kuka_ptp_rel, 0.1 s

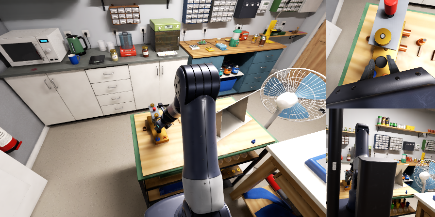R joints 5 42 98 46 24 101, 560 19 96, 39 26 -88, 55 -84 0, 37. Torso joints 578. Base. Camera 22 132 759, 71 -19 -68, -25 -97 0

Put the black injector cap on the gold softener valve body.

GRIP(46.4)
